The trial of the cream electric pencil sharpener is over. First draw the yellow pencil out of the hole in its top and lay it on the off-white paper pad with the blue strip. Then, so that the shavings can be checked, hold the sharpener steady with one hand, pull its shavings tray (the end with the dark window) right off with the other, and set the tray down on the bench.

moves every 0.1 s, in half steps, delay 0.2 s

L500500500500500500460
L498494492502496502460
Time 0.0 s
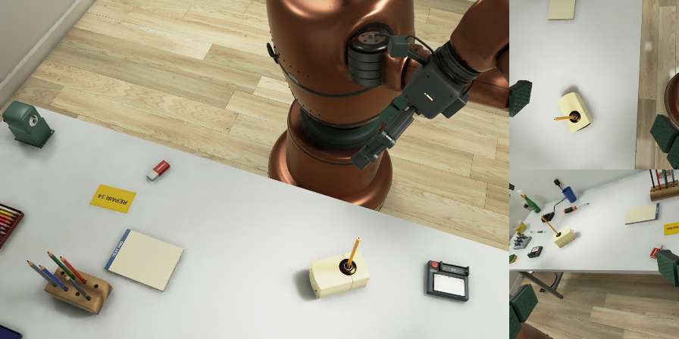C556 R456658485521547414404525490138e426698590 L546660371453588497548529583138e632665396

L493484480504490506460
L484468461509482511460
L474450440511472517465
L465436420513464521500
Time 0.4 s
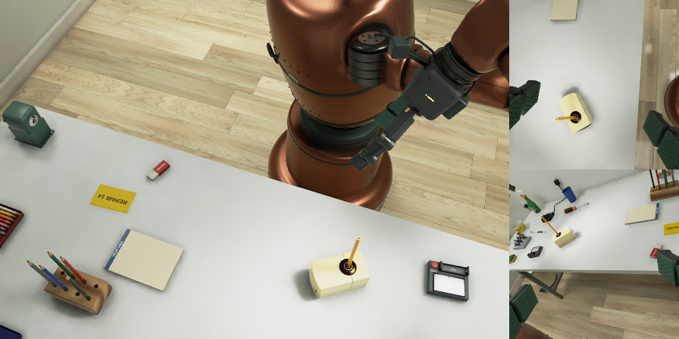C556 R456658485521547414404525491138e426698590 L545658368451587497544528585116e631664395

R500500502500500500460 L460428408516460525500
R506502496500500500460 L454422403518458527500
R513506485498502498460 L450420399518460529500
R526512464498502496460 L444418399520462531500
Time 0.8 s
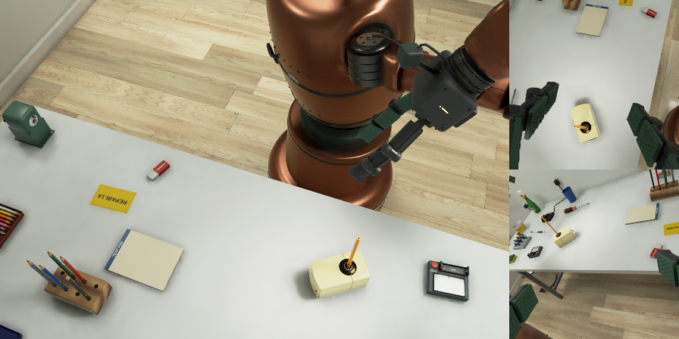C556 R456659485521547414404525491134e426698590 L540647355442581493523524594090e624660391

R540520441496504494460 L433418398520464533500e416490445
R553524422494504492460 L422424401524468537500e404502436
R563530412491506491460 L410430403526474538500
R568530408489506491460 L400448412532484538500
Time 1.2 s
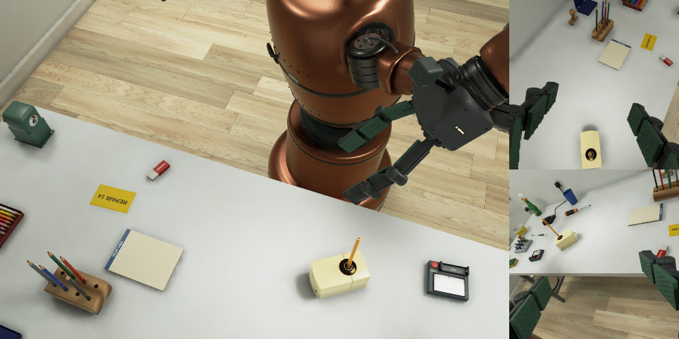C556 R461661478520545413404527492100e425698585 L530635339431572490501515599090e612658382

R570530407490504493460 L395466424536494538500
R572528407490504495460 L398490440538504536500
R572528407490502495468 L405510456538514534500
R572528407490502497500 L422528469538520532500
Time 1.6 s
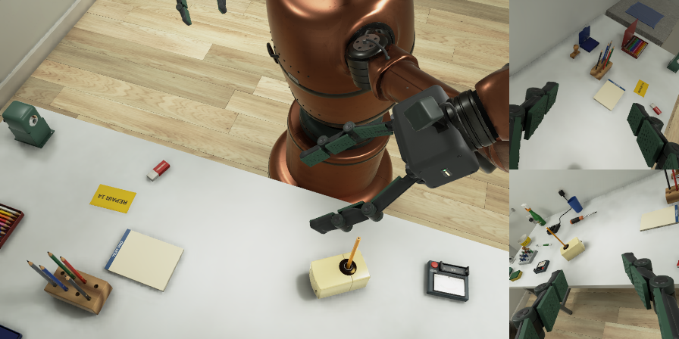C556 R472666463519540410405531493063e423698575 L514628327419558499495495600090e592662371

R572528407488500497500 L440544478536526530500
R568530410488500499500e502508408 L461558484534528526500e470556476
R565528414490500499500 L481564491530530524500
R559528420490500499500 L498568496526530524500
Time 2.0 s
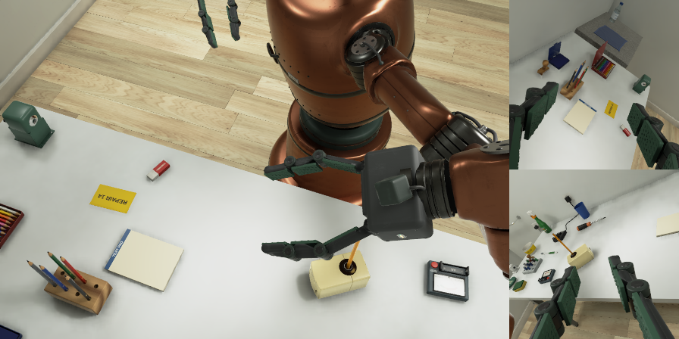C556 R483670448519535408406532492040e423697562 L503634323412543520510475596090e585668367

R555526422490500501500 L518576499521530523500e489582479
R553526424490500501500 L534584502519530523500e505590484
R553526424492498501500 L550590505517528523500
R553528424492498501500 L565592508513524521500
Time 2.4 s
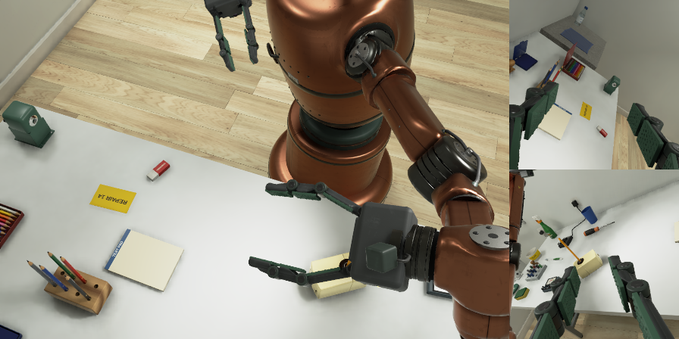C556 R492675436519530407406532490040e424699549 L504645322412527539529466590090e582680364

R553530424492498503500 L577592513509520519500
R555534420490498503500 L591592518503514518500
R559534414488496505500 L604594524499510514500
R560538408488496505500 L612594531493504510500
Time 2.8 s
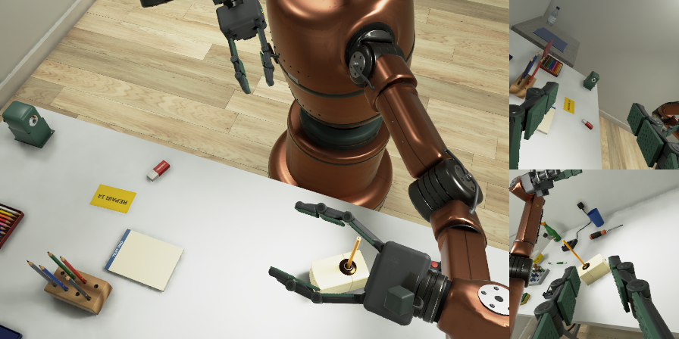C556 R499679425520527406406531488040e426701539 L513658323414516549541464584090e586691363

R560540406488496505500 L615592537488496505500
R560542406488494505500e543534423 L615588545484488499500
R558544406488494505500e543534427 L613584551481480491500
R558544406486494507500e546534431 L604578556479472483500e621580577
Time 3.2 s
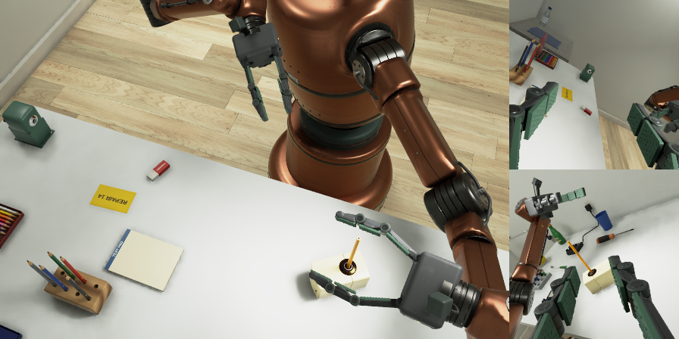C556 R509686409522521405405527484040e434708523 L532674328413512548543470585090e603713369

R556546406486492507500e548534435 L592570556478468475500
R556546406487492509500e550534439 L576560553478464471500
R554548406487490509500e550530441 L561552548478464467500
R552550407485490509500e550526443 L547548541480464467500
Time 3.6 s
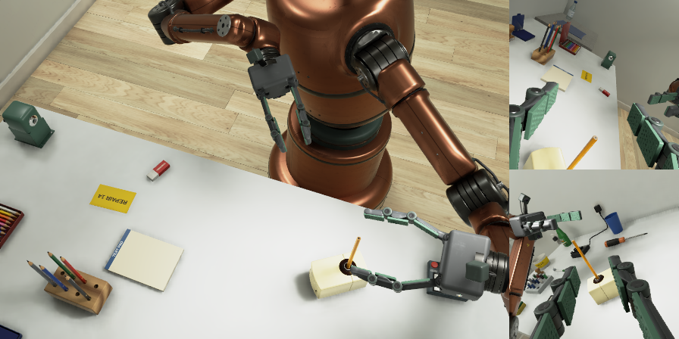C556 R518693393526515405405523478040e441712513 L548686336408526530525477594090e622725381

R552550405485488511500 L536544536482464465500
R550550405483486511500 L530540532482466465500
R548550407481484513500 L524538527482466465500
R545550413479482515500e543482453 L521538523482466465500
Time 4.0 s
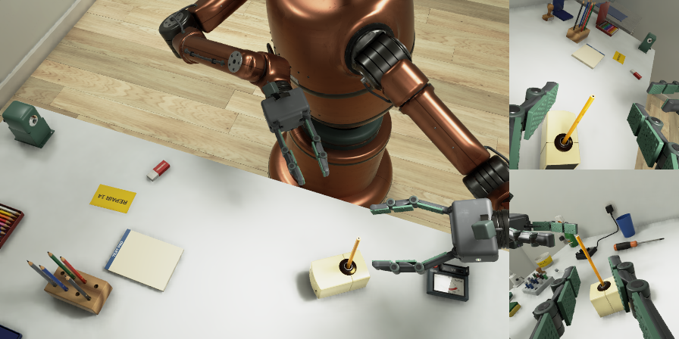C556 R526700380530510405405517472040e447715506 L554693342410542511504484599090e632728389

R537546422479482517500 L517536519484468467500
R528536440483484515500 L513530515486474471500
R518524461487486511500 L511522511489480479500
R507512480 L504514506493488486500
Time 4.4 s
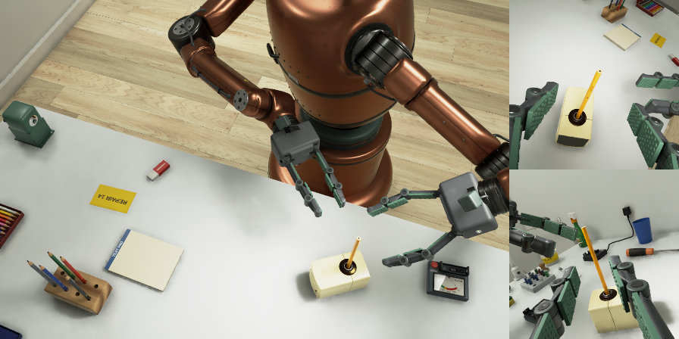C556 R534708365540502408408504461040e455712496 L557699345421560488482496598090e642726399

L502506504
hold
R500498500
hold
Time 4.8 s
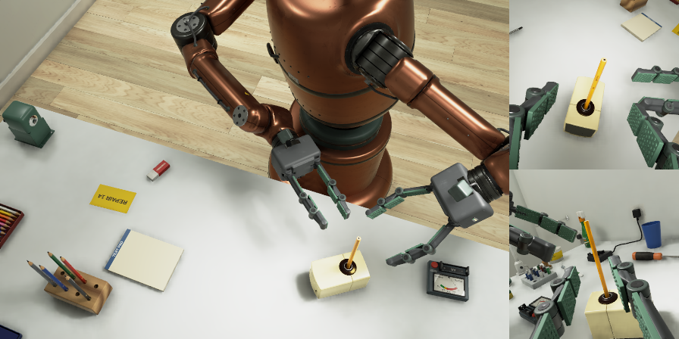C556 R535710363543500410410500457040e457708494 L558701346425564482476500597090e644725401

L500498502
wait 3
R500498502 L498498504
hold
hold
L500498502
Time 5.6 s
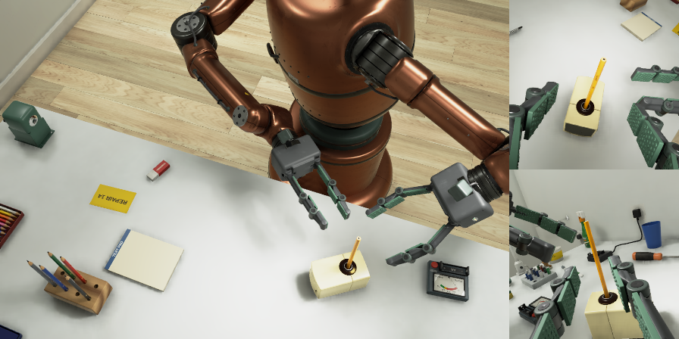C556 R535710363543500410410500457040e457708494 L558701346425564482477500597090e644725400

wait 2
L500510500
L498526500500500502500
L498552498498500504500
L496574498498500506500
R503500492 L496592498499500508500
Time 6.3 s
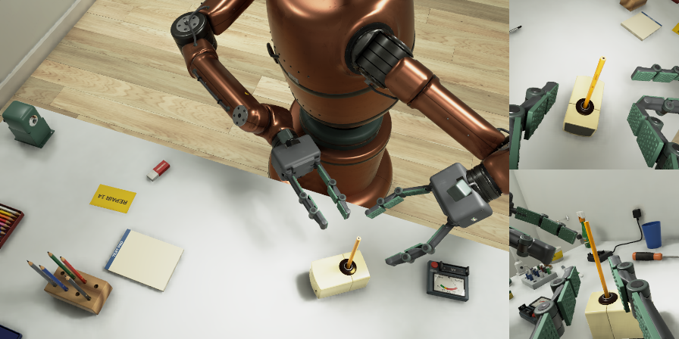C556 R535710363543500410410500457040e457708494 L558703346425564482477500597090e644727402

R509504481 L492598499499500508500
R520510461498502500500 L484596495
R527514444 L476592494498500504500
R530518434 L465584492
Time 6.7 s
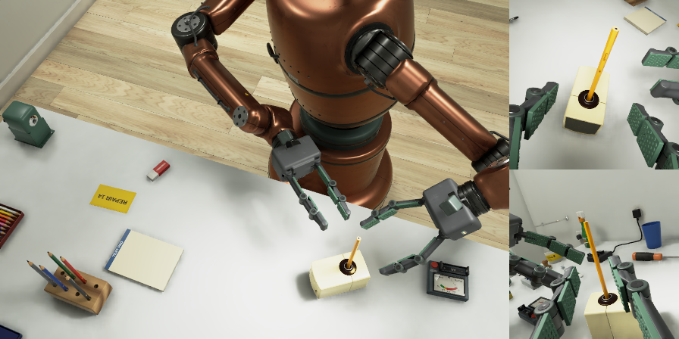C556 R535710361543500410410500457040e459708493 L557717346423560481477500597090e643740409

R532518430500502502500 L459578491
R532514432 L457568491e472544508
R530510436 L457560491e474538504
R527506444 L461548492
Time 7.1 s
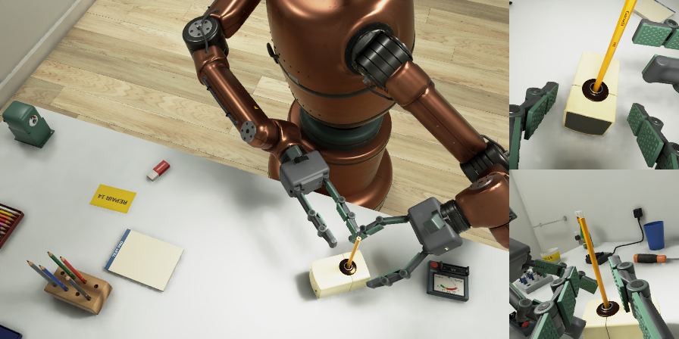C556 R540713351542500409409500458040e469705485 L551730344422559481477500597090e640747412

R523502450 L466536494
R518500461 L472524496
R512498471 L480516497
R507498484
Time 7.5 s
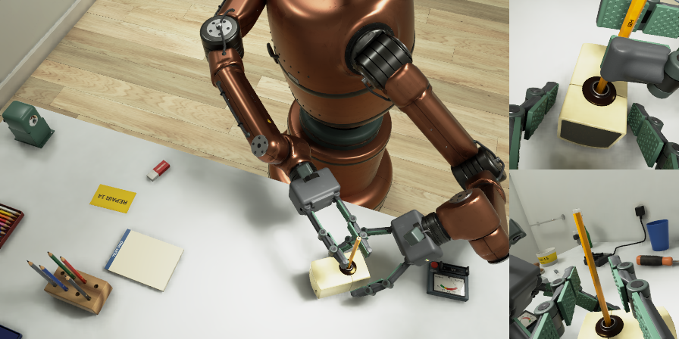C556 R544714342542500409409500458040e480699479 L545738343422559481477500597090e636751412

hold
L498500500
R502498502500500500460 L500500500500500500460
L500500500500500500460
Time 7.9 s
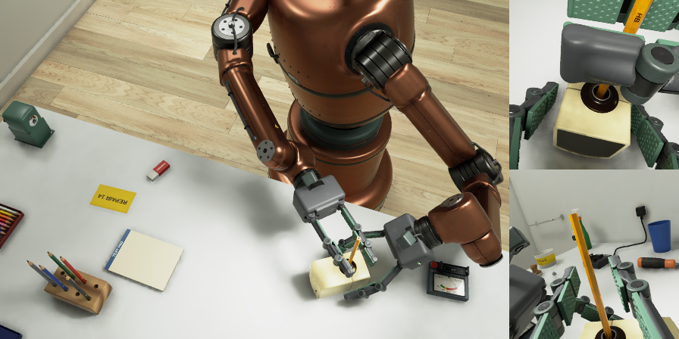C556 R545714339542500409409500458040e483697477 L543740342422559481477500597090e636752412

L500500502500500500460
L500498502500500500460
L500498502500500500460
L500498502500500500460
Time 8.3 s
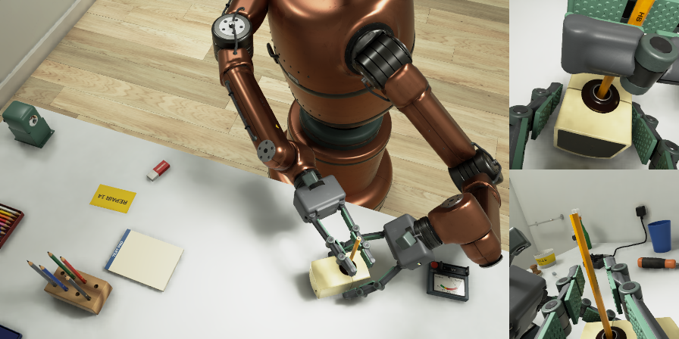C556 R546714339542500409409500458020e483697477 L543740342422559481477500597072e636752412

L500498502500500500490
L500498502500500500490
L500498500500500500490
hold
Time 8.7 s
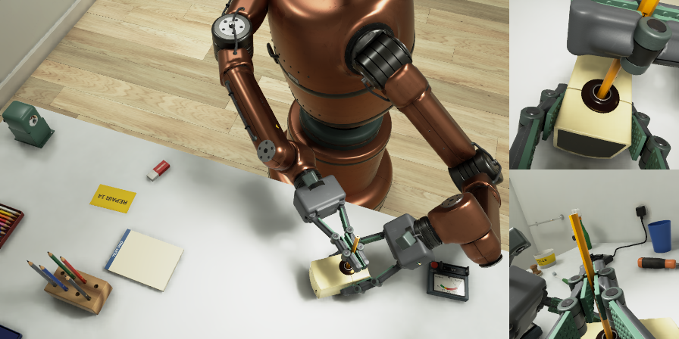C556 R546714339542500409409500458001e483697477 L543740342422559481477500597065e636752412

R498498502500500500500
hold
hold
hold
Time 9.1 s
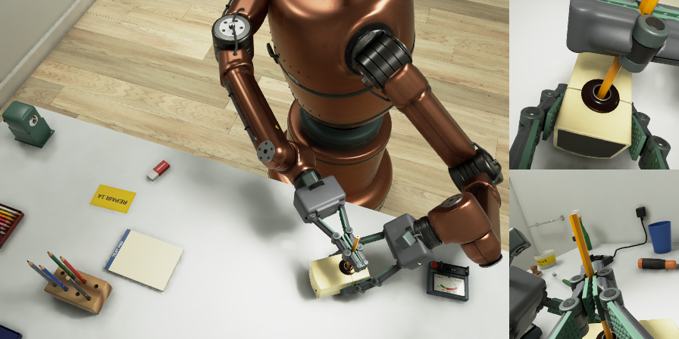C556 R546714338542499409409499458000e484698477 L543740342422559481477500597064e636752412

hold
R499496508496500498500 L500506500
R497492510492500497500 L500514500
R499488508496500498500 L500522500
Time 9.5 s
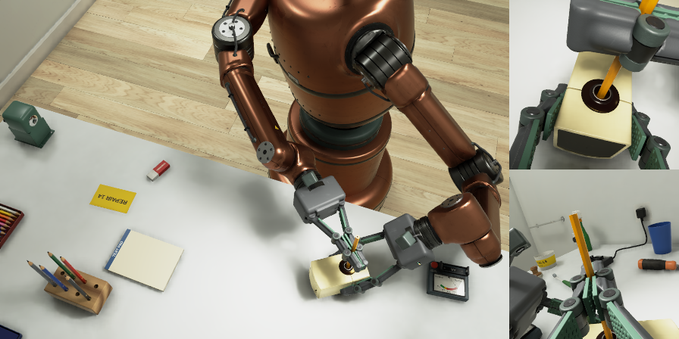C556 R546714338542499409409500458000e483699477 L543740342422559481477500597064e636752412

R502486500506500502500 L500530500
R505484492514500505500 L500538500
R505480490516500507500 L500544500
R504474496510500503500 L500546500
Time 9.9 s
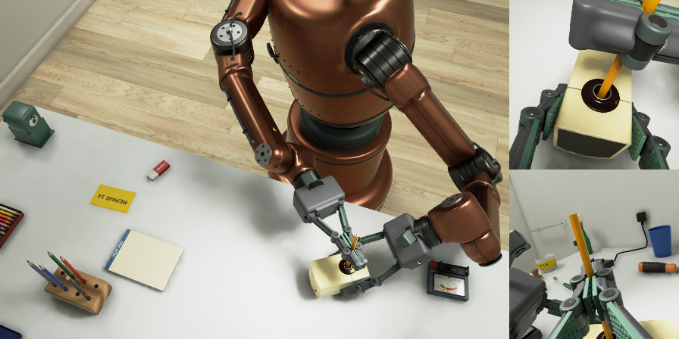C556 R546714339542497409409500458000e484699477 L543740342421558481477501597065e636753413

R498468504498500498500
R495466512490500495500
R493466516486500493500
R499470510494498498500
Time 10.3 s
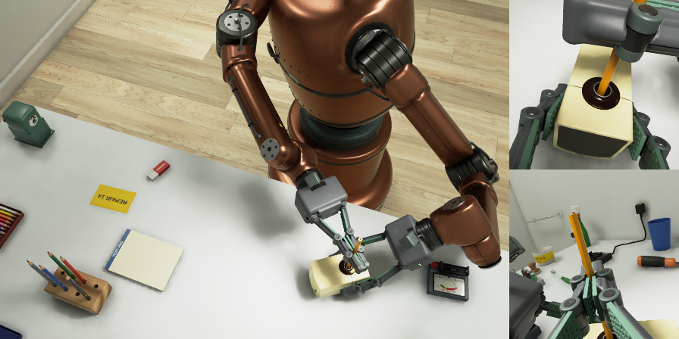C556 R546714338541501409409499459000e484697477 L543740342418554481477500597065e635755415

R504474502504498502500 L500542500
R510476493514498507500
R509476489517500509500
R508474497508500505500
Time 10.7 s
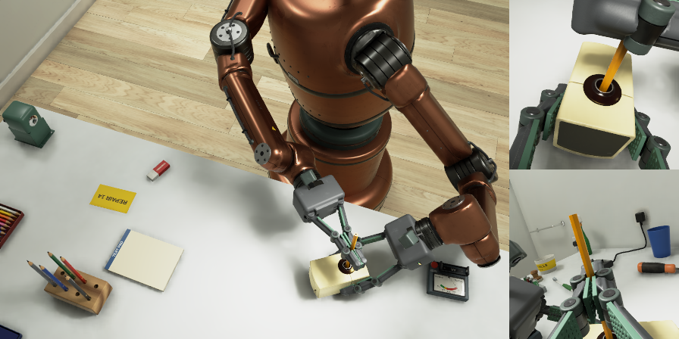C556 R545713339542497409409500458000e483698477 L543740342419554480477501597065e635755415

R500472506498500500500
R497470514490500495500 L500540502503498488500
R495470516486498495500
R499472510494498498500 L500540500
